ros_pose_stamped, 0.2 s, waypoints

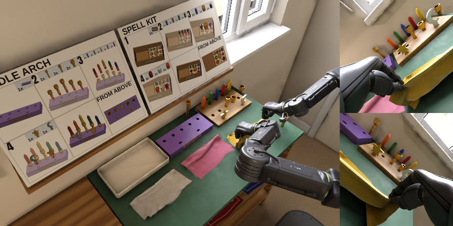R 538 -82 71, 18 0 -98, 98 0 18, 0, tips 11 37 104, 19 41 105, 2 42 106, -10 39 102, -24 39 92. L 539 99 71, 18 0 -98, -98 1 -18, 0, tips 13 -35 105, 19 -43 106, 3 -39 106, -11 -38 102, -23 -40 92. Base. Camera 120 905 1091, 53 -45 -72, -65 -76 0
right_pose: {position: {x: 0.5379, y: -0.0816, z: 0.0708}, orientation: {x: 0.705, y: 0.703, z: 0.063, w: 0.063}}
right_gripper: {position: 0.0000}
right_thumb: {thumb_x: 0.0108, thumb_y: 0.0365, thumb_z: 0.1040}
right_index: {index_x: 0.0186, index_y: 0.0408, index_z: 0.1051}
right_middle: {middle_x: 0.0022, middle_y: 0.0424, middle_z: 0.1064}
right_ring: {ring_x: -0.0103, ring_y: 0.0386, ring_z: 0.1017}
right_little: {little_x: -0.0236, little_y: 0.0394, little_z: 0.0922}
left_pose: {position: {x: 0.5386, y: 0.0989, z: 0.0709}, orientation: {x: -0.702, y: 0.706, z: -0.064, w: 0.063}}
left_gripper: {position: 0.0000}
left_thumb: {thumb_x: 0.0125, thumb_y: -0.0353, thumb_z: 0.1049}
left_index: {index_x: 0.0185, index_y: -0.0432, index_z: 0.1059}
left_middle: {middle_x: 0.0033, middle_y: -0.0395, middle_z: 0.1062}
left_ring: {ring_x: -0.0107, ring_y: -0.0379, ring_z: 0.1018}
left_little: {little_x: -0.0231, little_y: -0.0395, little_z: 0.0915}
base: {forward: 0.0000, left: 0.0000, turn_left: 0.000}

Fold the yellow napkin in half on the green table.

right_pose: {position: {x: 0.5189, y: -0.0817, z: 0.0487}, orientation: {x: 0.703, y: 0.702, z: 0.079, w: 0.078}}
right_thumb: {thumb_x: 0.0189, thumb_y: 0.0758, thumb_z: 0.0762}
right_index: {index_x: 0.0139, index_y: 0.0167, index_z: 0.0900}
right_middle: {middle_x: 0.0051, middle_y: 0.0273, middle_z: 0.0976}
right_ring: {ring_x: -0.0103, ring_y: 0.0393, ring_z: 0.1017}
right_little: {little_x: -0.0235, little_y: 0.0394, little_z: 0.0922}
left_pose: {position: {x: 0.5194, y: 0.0989, z: 0.0487}, orientation: {x: -0.703, y: 0.703, z: -0.075, w: 0.077}}
left_thumb: {thumb_x: 0.0194, thumb_y: -0.0766, thumb_z: 0.0751}
left_index: {index_x: 0.0145, index_y: -0.0164, index_z: 0.0906}
left_middle: {middle_x: 0.0051, middle_y: -0.0266, middle_z: 0.0971}
left_ring: {ring_x: -0.0107, ring_y: -0.0377, ring_z: 0.1017}
left_little: {little_x: -0.0227, little_y: -0.0399, little_z: 0.0912}
base: {forward: 0.0001, left: -0.0005, turn_left: 0.000}
